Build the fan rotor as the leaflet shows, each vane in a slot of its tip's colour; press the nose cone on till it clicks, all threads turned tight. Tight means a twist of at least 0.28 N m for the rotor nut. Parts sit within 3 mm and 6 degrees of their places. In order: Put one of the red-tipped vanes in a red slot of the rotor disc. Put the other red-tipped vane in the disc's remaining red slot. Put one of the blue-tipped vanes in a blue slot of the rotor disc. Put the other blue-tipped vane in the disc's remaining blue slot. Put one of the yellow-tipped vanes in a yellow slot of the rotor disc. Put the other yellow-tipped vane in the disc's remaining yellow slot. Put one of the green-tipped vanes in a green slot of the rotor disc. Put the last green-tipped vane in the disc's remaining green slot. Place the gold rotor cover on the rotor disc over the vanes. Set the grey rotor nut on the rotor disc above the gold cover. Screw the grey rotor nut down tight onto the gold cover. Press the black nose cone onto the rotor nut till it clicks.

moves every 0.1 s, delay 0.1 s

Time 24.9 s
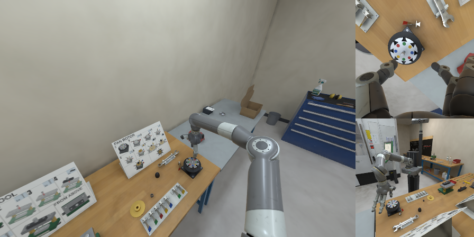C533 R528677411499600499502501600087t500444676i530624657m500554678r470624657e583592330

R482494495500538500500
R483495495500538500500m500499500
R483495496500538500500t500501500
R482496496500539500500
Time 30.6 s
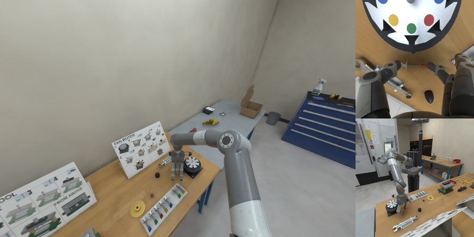C533 R499709399500600500492500400065t500454676i530604673m500542678r470605670e555588336

R490499484500523500500i500497501r500493504e499494497
R491500484500522500500i500496502r500493504e494491496
R491501484499520500500i500498501r500495503e489490496
R491503486499516500500i500497501e489492497
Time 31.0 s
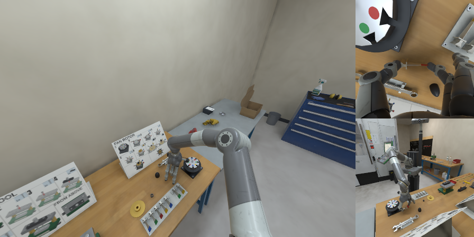C533 R495709391500600500458500409065t500454676i530599675m500542678r470598675e552584334

R493505490500511500500e492496499
R497508495500505500500
R499507498i500498501
R500505499
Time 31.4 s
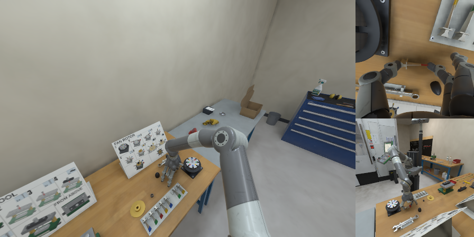C533 R492712387500600500442500418065t500454676i530596676m500542678r470595677e549582334

hold
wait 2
Rt500505499m500494499
Rt500501500m500499500
Rt500498500m500501500
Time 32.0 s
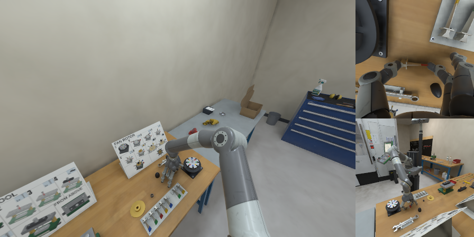C533 R492713387500600500443500418066t500454676i530595677m500543678r470595677e549583334

Rt500497500m500502500
Rt500496500m500503500
Rt500496500m500504500
Ri500504498m500504500r500504498
Rt500498500i500517491r500516491
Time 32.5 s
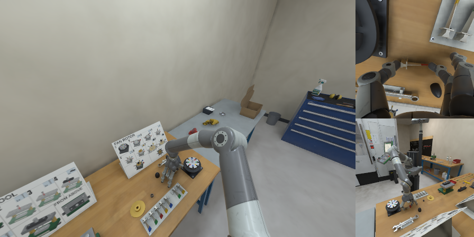C533 R492713387500600500443500418072t500451676i530595677m500546678r470595677e549583334

Ri500523486r500520488
Ri500521486r500520487
Ri500513490r500515489
Ri500509493r500510492
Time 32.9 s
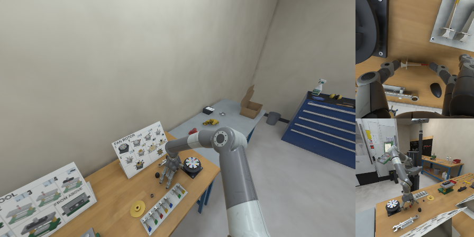C533 R492713387500600500443500418076t500449676i530615665m500549678r470613666e549583334

Rr500506495
Ri500503497
R500499500r500502498
R500497500i500501499
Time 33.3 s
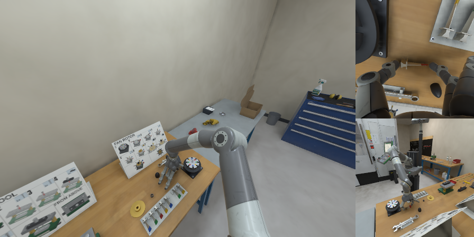C533 R492713387500600500443500418076t500449676i530624658m500549678r470623658e549583334

R500492500i500505496
R500488500i500505496
R500485500i500502498
R500485500e509497497
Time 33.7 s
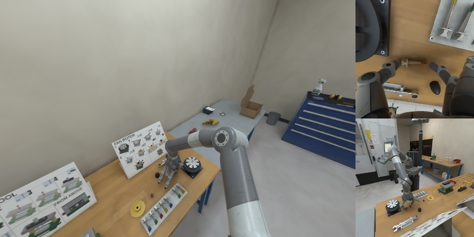C533 R492710387500600500443500418076t500449676i530625657m500549678r470624657e549581333

R500487500i500501499e511500499
R501492500e506499499
R500496500e502499499
hold
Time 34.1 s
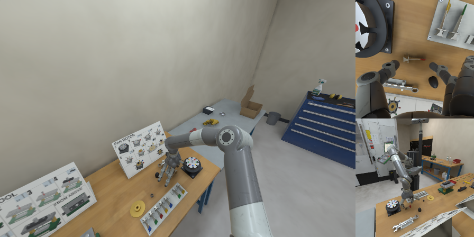C533 R492705387500600500443500418076t500449676i530623659m500549678r470624657e552579332

hold
hold
R500500500500498500500t500508500i500501499m500492500
R500500500500495500500t500512500m500488500
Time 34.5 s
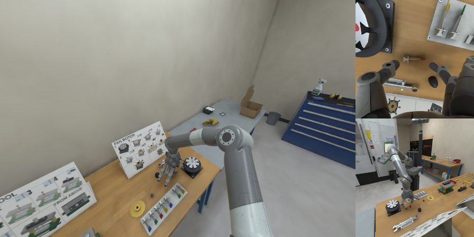C533 R492704387500600500443500418076t500449676i530624658m500548678r470624657e553579332

R501500501500489500500t500512500m500488500
R501501501500484500500t500512500m500488500
R500501500500481500500t500512500m500488500
R500501500500480500500t500512500m500488500
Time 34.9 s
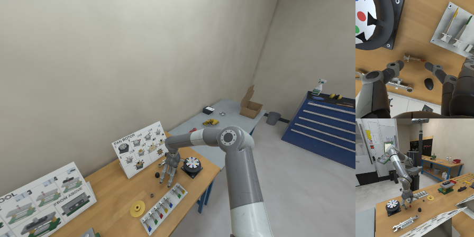C533 R492704387500600499460499408049t500462676i530623659m500534678r470624657e554581333

R500501500500479500500t500512500m500488500
R501501500500479500500t500512500m500488500
R501500501501479500500t500512500m500495500
R500500500500480500500t500505500m500495500
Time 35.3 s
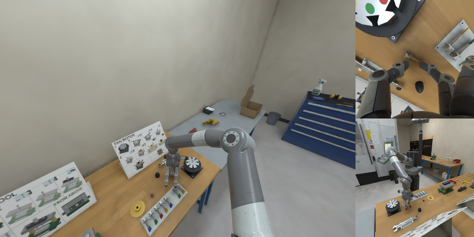C533 R492704387500600500492500400021t500476676i530623659m500520678r470624657e557584334

R500501500500480500500t500505500m500496500e510510503
R500501501500479500500t500502499i500501499m500494498r500499501
R500501500500479501500t500502500i500502498m500498500r500501500
R500501500500479500500t500503499i500502498m500496499r500499501
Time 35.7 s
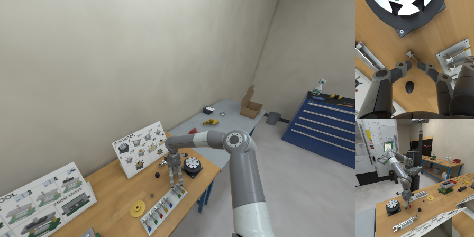C533 R492705387500600500524500403010t500481676i530622659m500515677r470624657e561588335

R501501500500480500500t500499500m500502501r500501500
R500501500500480500500t500501500i500504496m500501500
R501501501500479500500m500502501
R500500501500479500500e509511502
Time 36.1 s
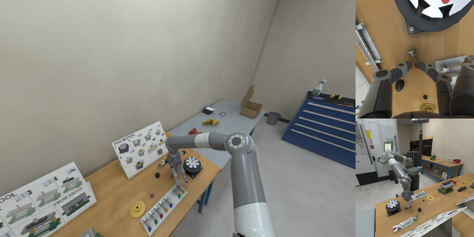C533 R492705388500600500554500416010t500482675i530622660m500515678r470625657e564591336

R500501500500481500500
R501501500500482500500i500504496
R500501500500485501500
R500500500500489500500
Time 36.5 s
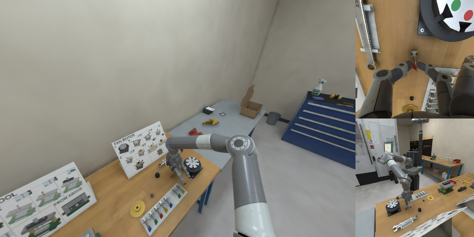C533 R492706388500600500576500435010t500483676i530622659m500516678r470624658e567596337

R501500500500493500500
hold
R500501500500499500500
hold
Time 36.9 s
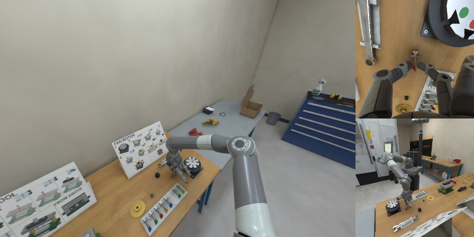C533 R492706388500600500582500442010t500483675i530622659m500516678r470624658e568597337

R500500500
hold
R501500500
R500504500
R500509500
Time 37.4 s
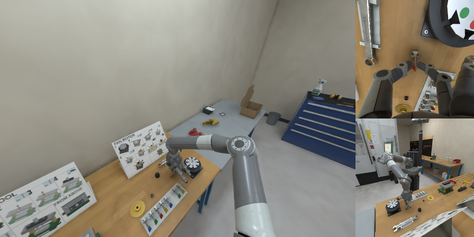C533 R493706388500600500582500443010t500483675i530622659m500516678r470624658e568597337

R500513500
R500514500
R500510500
R500505500
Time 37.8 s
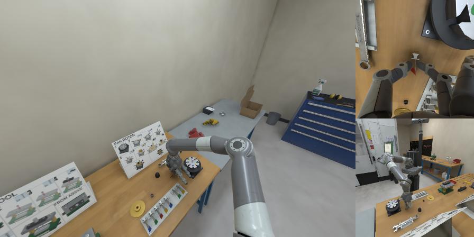C533 R493711388500600499582500443010t500483675i530622659m500516678r470624658e567600338

hold
hold
hold
Rt500504501i500503497m500494500r500501499
hold
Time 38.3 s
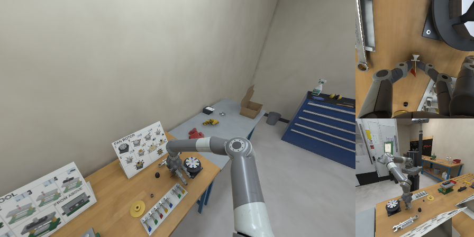C533 R493712388500600500582500443010t500483676i530622659m500516678r470624658e567601339

Rt500505500m500494499
Rt500506500i500503497m500494500
R500499500t500504498m500494497r500501499
R500497500t500509496i500500499m500485493r500498501
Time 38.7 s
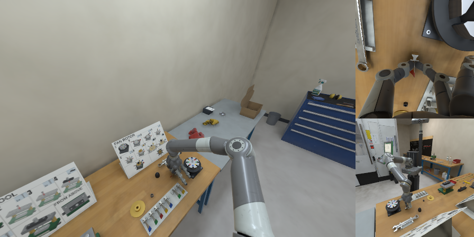C533 R493712388500600500582500443000t500487677i530621660m500511679r470623659e567601339

R500494499t500515492i500497503m500476487r500495505
R500488499t500516492i500494505m500475487r500492506e503496498
R503478500500501500500t500516492i500494505m500475487r500493506
R508466500500502500500i500493505r500492506
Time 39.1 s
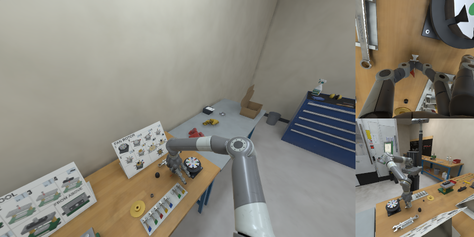C533 R493708388500600500582500442000t500488675i530616665m500509678r470615665e568599338

R517462500501502500500i500494504m500475487r500492505
R529465500501503500500i500496503r500493505
R538471500500504500500i500495503e529481481
R540476500500505501500r500495503e530486481
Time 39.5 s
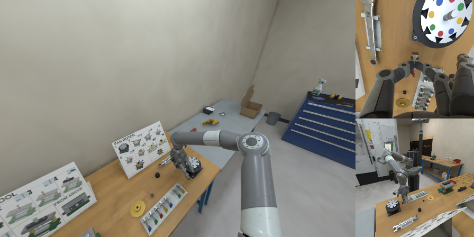C533 R500694388500600502580501440000t500488675i530609669m500509678r470607670e574588332

R535487500500504500500i500498501r500500499
R524499500500502500500i500497501r500502499
R513507501i500496502r500499500
R506507501
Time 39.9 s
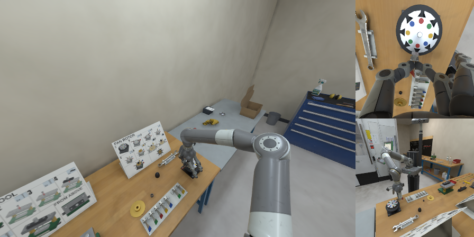C533 R515689388499600502576502435000t500488675i530604672m500509678r470607671e585584325

Ri500495503r500500499
R500501499
hold
hold
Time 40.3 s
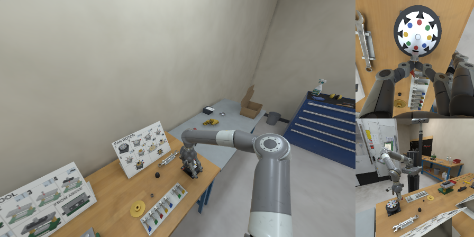C533 R516690388499600502576502435000t500488675i530599675m500509678r470601675e585585325

hold
R500500500
R500501500499499500500
R501503500
R501504500
R500505500
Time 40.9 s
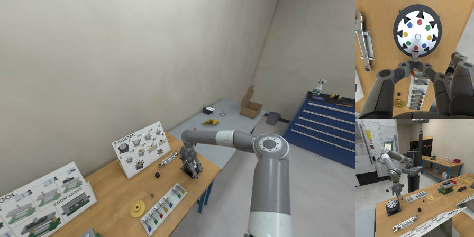C533 R516691388499600501577501436000t500488675i530598675m500509678r470601674e585586326

R500505500
R500505500
R500505500
R500505500
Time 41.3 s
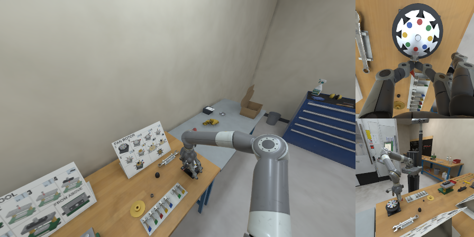C533 R516693388499600501577501436000t500488675i530598675m500509678r470601674e585587326

R500505500
R500505500
R500506500
R500506500
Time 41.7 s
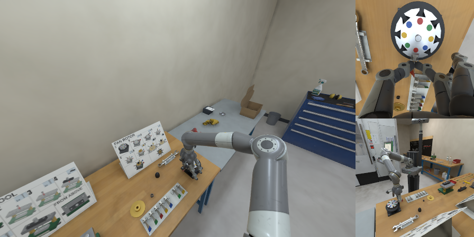C533 R516696388499600501577501436000t500488675i530598675m500509678r470601674e585588327

R500505500
R500503499
hold
hold
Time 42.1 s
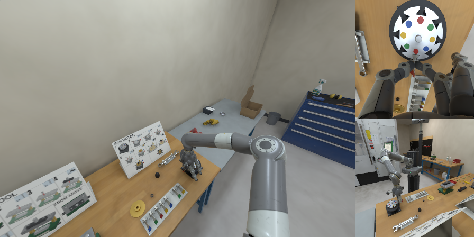C533 R516698388499600501577501436000t500488675i530598675m500509678r470601674e585589328

hold
Rt500508496m500487494r500503498
Rt500499500m500499500r500501500
Rt500498500m500501500
Rt500498500m500503500
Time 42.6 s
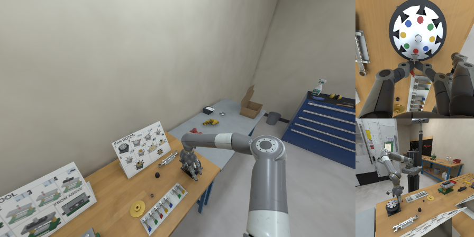C533 R516698388499600501577501436000t500487676i530598675m500509678r470600675e585589328

Rt500497500m500504500
Rt500497500i500502499
Ri500506497m500503500r500505497
Ri500514491r500513491
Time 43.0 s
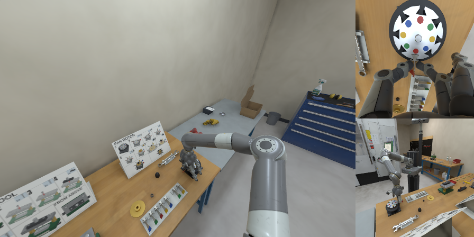C533 R516698388499600501577501436006t500484676i530599675m500513678r470602674e585589328

R500497500i500518488r500515489
R500491500i500517488m500501500r500510493e501497498
R498481497500499500500i500513490r500511491e501492495
R495471492500497500500t500499500r500509493e500484492
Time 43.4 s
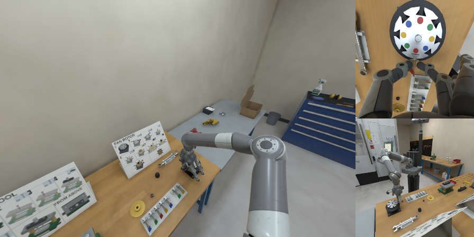C533 R516696388499600501577501436008t500483676i530616664m500515678r470615665e585588327

R487472483500491499500i500504497e499483492
R479483471500482499500i500504496e499490495
R473496464499475500500i500503497r500504496
R473503463499472500500
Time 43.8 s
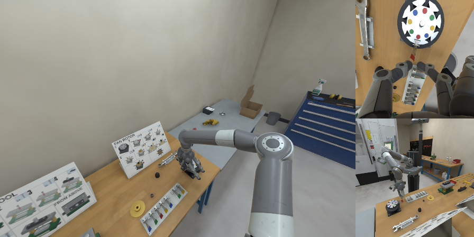C533 R511686380500600502586501448010t500482676i530623659m500515678r470622660e585582324

R473507463499471500500
R472509463499471500500r500505496e496512509
R472510463499471500500e495515511
R473511463500471500500r500503497e492514511
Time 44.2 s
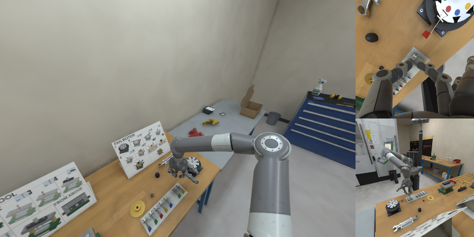C533 R499688364500600501600500490010t500482676i530625657m500515678r470622660e584585326

R473510463500472500500e490513511
R473510463499472500500e487513512
R473510464499471500500e483515513
R473510464500471500500e481516514
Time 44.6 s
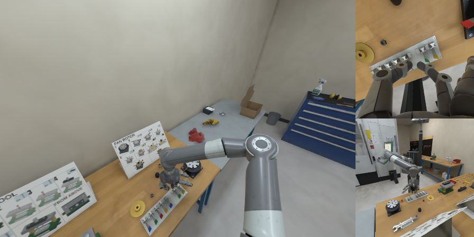C533 R487693347500600500594500534010t500482676i530625657m500515678r470625657e579591331

R473511463500474500500e478516514
R474512465499477500500e475516513
R479515472499484500500
R486517481500492501500
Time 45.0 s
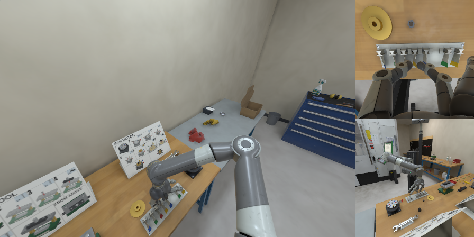C533 R475698331500600500572500569010t500482676i530625657m500515678r470625657e568598337

R493514490500497501500
R498509496
R500505499
hold
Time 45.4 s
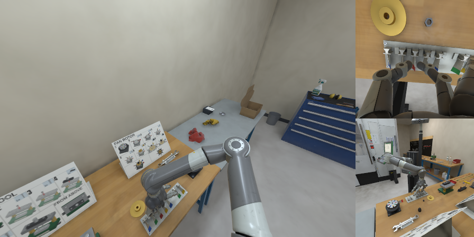C533 R471704326500600500566500575010t500482676i530625657m500515678r470625657e563601340

hold
hold
R500504500
R500509500
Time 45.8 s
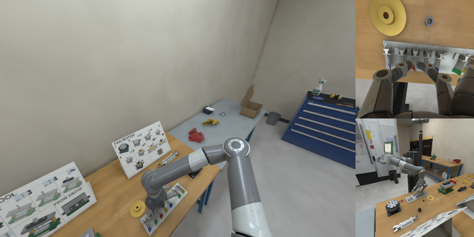C533 R471704326500600500567500575010t500482676i530625657m500515678r470625657e563602340

R500512500e498511503
R500513500e498511503
R500510500e498508502
R500505500e499505501
